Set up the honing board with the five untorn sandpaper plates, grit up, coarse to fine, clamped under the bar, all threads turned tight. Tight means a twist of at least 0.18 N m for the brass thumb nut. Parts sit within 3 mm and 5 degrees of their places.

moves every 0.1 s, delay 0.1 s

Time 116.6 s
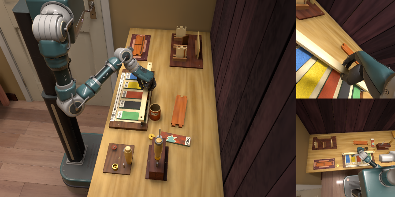C548 R497751501502599488600497491019t515528624i523563625m506563625r490542557l479538554e414728452

R499502501501500500500
R499502501
R499502501
R499503501
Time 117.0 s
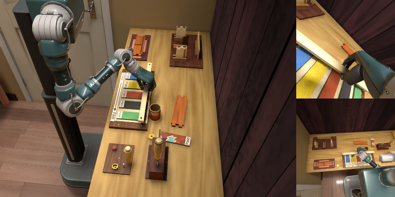C548 R497752501501599489600498491019t515528624i523563625m506563625r490542557l479538554e414728452

R499503501
R499504501
R499505501
R499507501
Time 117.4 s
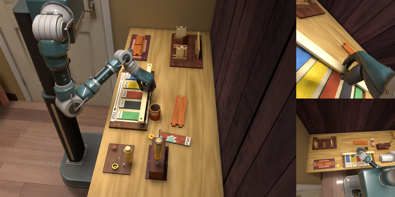C548 R497754501502599489600498491019t515528624i523563625m506563625r490542557l479538554e413728452

R499509501
R499511501
R499511501e500499496
R499509501
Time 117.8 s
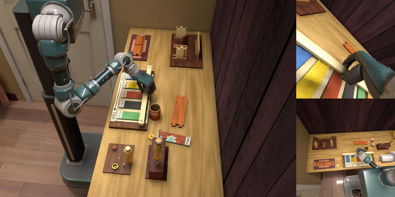C548 R497758501501599489600498491019t515528624i523563625m506563625r490542557l479538554e412728452

R500506501
R499504502
hold
hold
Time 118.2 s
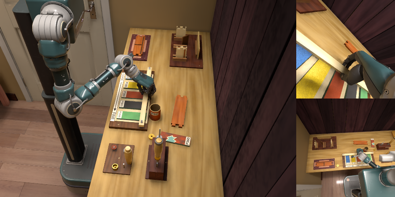C548 R497761501502599489600498491019t515528624i523563625m506563625r490542557l479538554e412728451

hold
R499500501t502517495i499492497m500493497l500500501
Rt501506499i500497499m500498499l500500501
Rt500499500i500501500m500501500l501500500
Rt500499500i500501500m500501500l501500500
Rt500498500i500502500m500502500
Rt500498500i500502500m500502500
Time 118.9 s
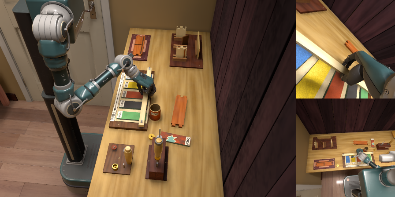C548 R497761501502599489600498491024t515526624i524565625m506565625r490542556l479538554e412728451

Rt500495500i500506500m500505500r500499502l500500501
Rt500495500i500507500m500506500r500497503l500500503
Rm500505500r500499506
Rm500503500r500499504
Rr500500503l500500501
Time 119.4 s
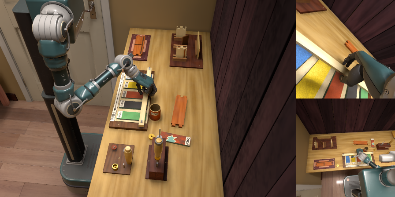C548 R497761501502599489600498491035t515521624i524572625m507571625r490540561l479538557e412728451

Rr500500502l500500501
Rr500500502
Rr500500502l501501501
Rr500500502
R499499501r500500502l500501501
R499498501l500500501
R499496501l500500501
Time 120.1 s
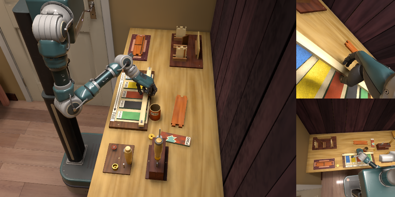C548 R497761501502599489600498491037t515521624i524573625m507572625r490540565l479539559e412728451

R499493501
R500489501
R500486501
R499488501
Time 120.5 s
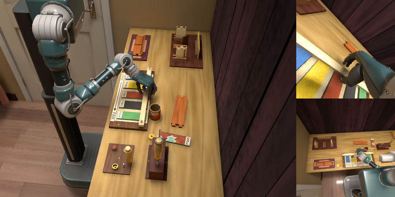C548 R497758501502599489600498491037t515521624i524573625m507572625r490540566l479539559e413728451

R499491501
hold
hold
hold
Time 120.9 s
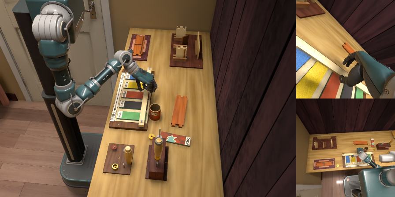C548 R497755501502599489600498491037t515521624i524573625m507572625r490540566l479539559e413728451

R500497498500498500500t500494500i500506500m500507500
R502493493500496500500t500490500i500511500m500511500
R504487484500492500500
R505483476501489500500
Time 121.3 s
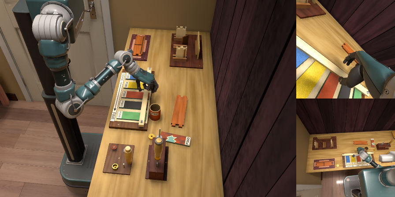C548 R498752498502599490600498497054t515513624i524582625m507582625r490540566l479539559e414727447

R505481465502485500500
R505482456503483500500
R504485450503481501500e497467433
R502489448502481501500e494460432
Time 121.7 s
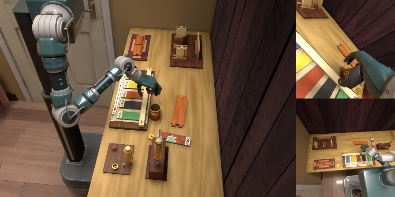C548 R500746484504600493599497516057t515511624i524583625m507583625r490540566l479539559e414722433

R502495447502481501500
R501500449502481501500
R501505450502481501500
R502510451502482501500
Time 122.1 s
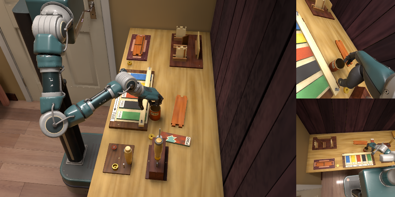C548 R501745463504600495590498543057t515511624i524583625m507583625r490540566l479539559e411704408

R502515454503482502500
R503519459502483502500
R503522468502485501500
R502525476502488500500
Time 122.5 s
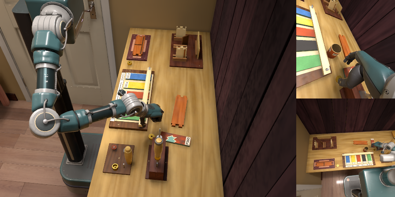C548 R503752445503600499577499564057t515511624i524583625m507583625r490540566l479539559e411687394

R500524485501491500500
R499521492500494501500
R499515498
R500509501500499500500
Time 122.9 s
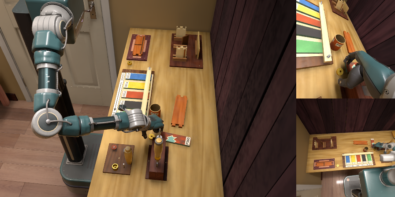C548 R503761439502600500569498572057t515511624i524583625m507583625r490540566l479539559e413688395

R499504502
hold
hold
hold
R499503502498500498500t500504500i500497500m500497500
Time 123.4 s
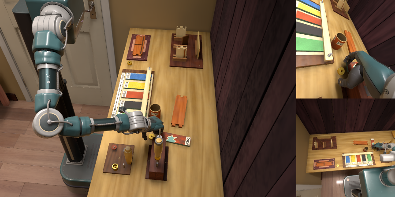C548 R503763439502600501569498572057t515511624i524583625m507583625r490540566l479539559e413689396

R499507502496500496500t500510500i500491500m500492500
R498510503496500496500t500513500i500488500m500488500
R499510502497500496500t500511500i500488500m500488500
R499510502t500510500i500488500m500488500
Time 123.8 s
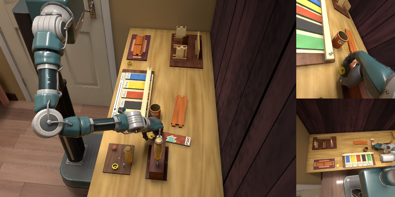C548 R503766439506600496569498572037t515521624i524573625m507574625r490540566l479539559e412691396

R499508501t500503500i500496500m500496500
R499505501t500506499i499497499m500497499r500500499l500500499
R499502501t501514496i499494498m499494497r500500497l500500498
Rt501514496i499493498l501500497
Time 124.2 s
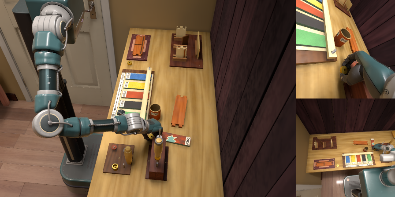C548 R503769439508600496569498572023t515528624i523566625m507566625r490540565l479539559e412692397

Rt501510497i499495499m500495499r500500497l501501497
Rt501511496i499493498m500494498r500500497
Rt501514496i499491498m500493498r500500497l501501498
Rt501515496r500500497l500500498
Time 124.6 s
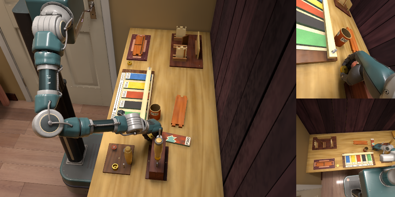C548 R503769439508600496569498572021t515530623i523566625m506565624r490540562l479540556e412692397

Rt502517495i499490497m500492497r500500497l500500498
Rt502518494i499489497m500491497l500500498
R499500501t502519494r500501498l500501498
Ri498489497m500491497
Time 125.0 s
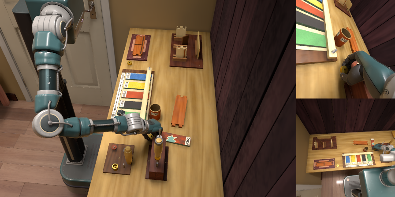C548 R503769439508600496569498572019t515530623i524565625m506564624r490540558l479540553e412692397

Rt502520494m500490497l500501499
Rt502521493i498489497r499501499l500501499
Rm499490496
Rt503522493i498488497r499501499
R499498501t503523492i498488496r500502499
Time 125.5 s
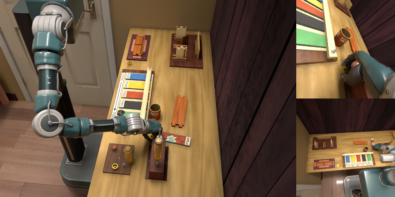C548 R504769439508600496569497572019t515530624i524565625m507564625r490541557l478541551e412692397

R499495501t503522492
R500490501t502521493
R500484502
R499480502t502520494i498489497m500491497
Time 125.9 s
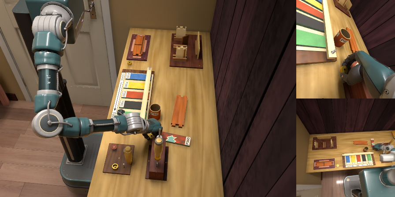C548 R503767439508600496569498572019t515530624i524564625m506564625r490543556l478542551e412691397

R499481501
R499485501t502519494m500492497
R499490501t502518495i499490497
R499494501t502517495m500492497
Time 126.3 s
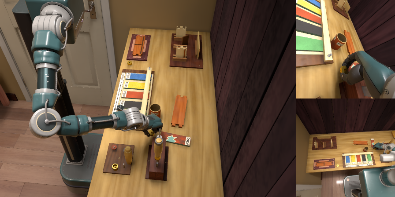C548 R503760439508600496569498572019t515530624i523565625m506564625r490543556l478542551e412687394

Rt502516495m500493497
Ri498491497
Rt502515495
hold
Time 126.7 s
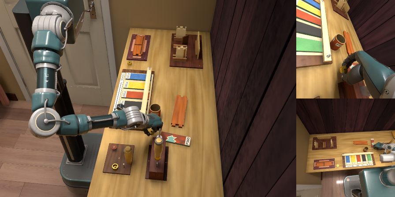C548 R503759439508600496569498572020t515529624i524565625m506564625r490543556l478542551e411687394

R499498502t502517494
R499494503t502519494i499490497m500492497
R498489503500501500500t502521493i499489496
R495479506500502500500t502522492i499488496m500491496
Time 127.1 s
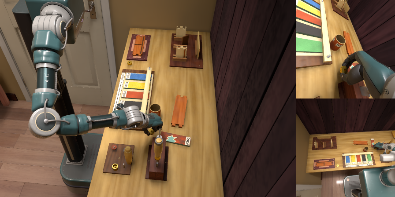C548 R503758440508600496569498572020t515529624i524564625m506564625r490543556l478542551e411686393

R491472511500503500500
R485469520500506500500
R479474527500509500500t503521493
R477486529500509500500
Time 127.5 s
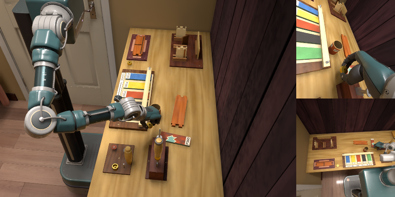C548 R500749443508600495573498569019t515530624i524564625m507564625r490543556l478542551e409681391

R479500527500509500500
R486511520500506500500t502520494i498489497m499491497
R492516512500504500500
R496514505t502519494i498490497m499492497
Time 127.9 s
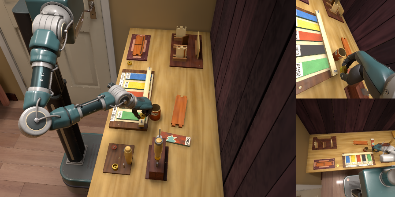C548 R492747453507600495580497560019t515529624i524564625m507564625r490543556l478542551e404685393

R498510502t502518494
Rt502517495i498490497m500493497
Rt502516495
R499499502
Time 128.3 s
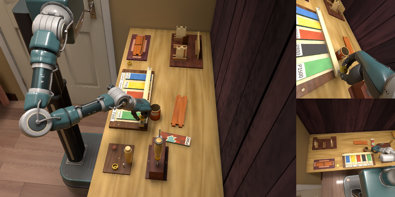C548 R492751454507600495581498558019t515530624i524564625m506564625r490543556l478542551e403688395

hold
Rt502517495
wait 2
R499501501
R499502500500500499500
R499503500
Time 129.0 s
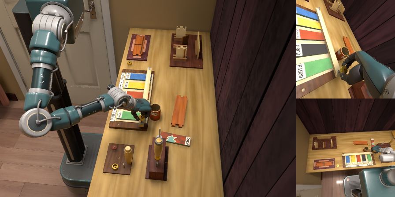C548 R492751454507600495581497558020t515529624i524564625m506564625r490543556l478542551e403688395

R499503500
R499503501
R499502502
R499502502
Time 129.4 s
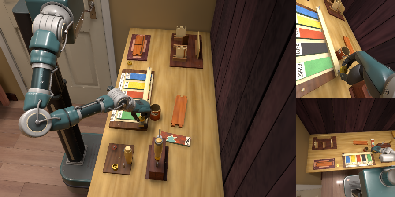C548 R492753454508600495581497558020t515529624i524564625m506564625r490543556l478542551e403688395

R499503501
R499504501
R499504501
R499505501
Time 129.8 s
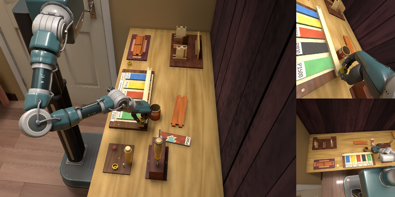C548 R492754454508600495581497558020t515529624i524564625m506564625r490543556l478542551e403689396

R499505501
R499504501
R499503502
hold
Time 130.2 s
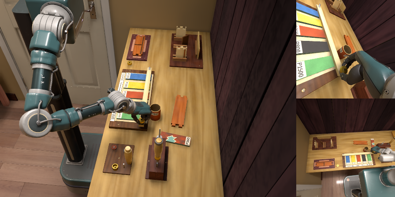C548 R492756454508600495581497558020t515529624i524564625m506564625r490543556l478542551e403690396

R499500501
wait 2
Rt501509498i499495499m500496499
Rt499500500i500499500m500499500
Rt500499500i500501500m500501500
Rt500499500i500502500m500502500
Rt500498500i500502500m500502500
Rt500498500i500503500m500503500
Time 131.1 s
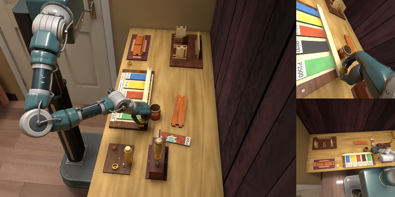C548 R492757454508600495581497558024t515527624i524567625m506566625r490543556l478542551e403690396

Rt500497500m500503500
Ri500502500r500499502l500499501
Rm500502500r500500504l500499504
Rr500499504l500499503
Rr500498506l501499505
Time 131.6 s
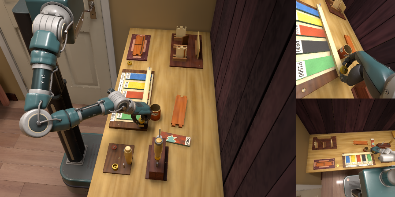C548 R492757454508600495581497558030t515524624i524569625m506569625r490542559l478541554e403690396

Rr500498505l500500503
Rr500499504l500500503
Rr500500502
Rr500500502
Rl501500501
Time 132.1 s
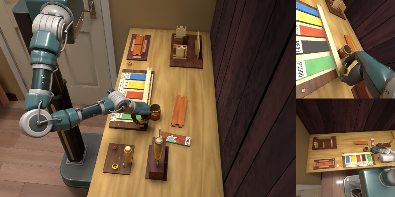C548 R492757454508600495581497558030t515524624i524569625m506570625r490540566l478540558e403690396

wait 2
R505502494504500503500l500499501
R511503488507500506500
R517501492
R514500506
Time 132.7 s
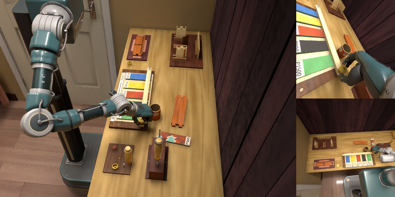C548 R494758451503600501581497558030t515524624i524569625m506570625r490540566l479539559e407688395

R500500520
R484499525500500500500
R470499520
R466499512t510505500
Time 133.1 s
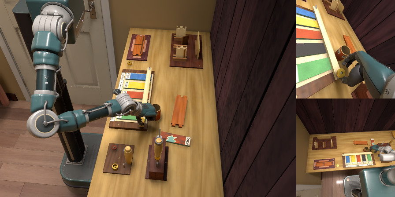C548 R494758456502600501581498559037t508517624i524569625m506570625r490540566l478539559e405691397

R479499494t506506500
R496500482t501501500
R515501475e507488492
R526501475
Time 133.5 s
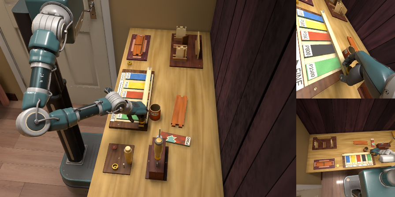C548 R486757456502600502581497559032t516524624i524569625m507574626r490540566l478539559e402686394

R527501490m498492498
R522499508i498496499
R504499525
R486499528m501501501
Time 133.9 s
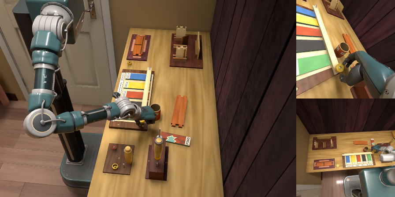C548 R496758451502600502581497559031t515524624i524570625m506570625r490540566l478539559e408689395

R470500521i500501500
R466499512t508506500
R479499494t504506500
R497500481t501502500
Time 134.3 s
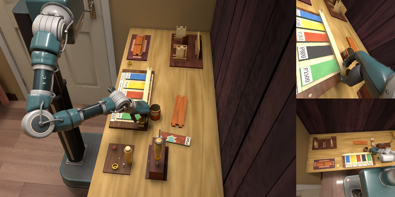C548 R488757458502600501581497558033t515522624i523570625m507571626r490540566l478539559e403690396

R515501475
R525501476t499499500m498496499
R527501491m498491498
R522499508i500496500m499497499
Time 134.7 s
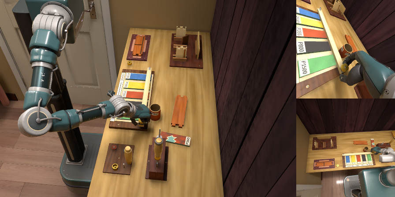C548 R492758451502600502581497559034t516524624i524574626m507572626r490540566l478539559e405685393

R504499524
R486499527m500501500
R470499521
R466499512t509506500
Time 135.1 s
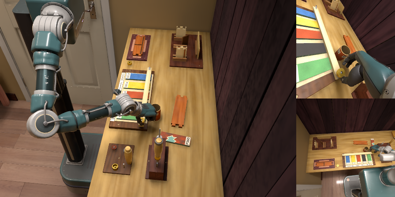C548 R493758456502600501581498558037t509517625i524570626m506570625r490540566l478539559e406691396

R480499494
R497501482t501501500
R515501475
R525501475
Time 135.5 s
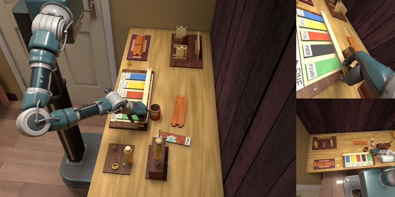C548 R487757455503600502581497559034t516524624i524570626m507577626r490540566l478539559e404685393

R527500490m500492498
R521499509
R504499525m500499500
R485499528
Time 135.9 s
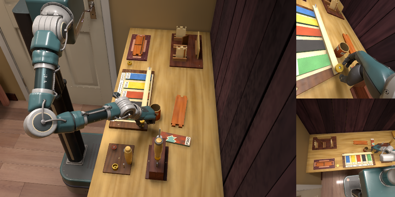C548 R497758451502600502581497559031t515523625i524570626m507569625r490540566l478539559e408688395

R471499521m500501501
R466500512t508507500m500501500
R480500494
R497500481t501501500
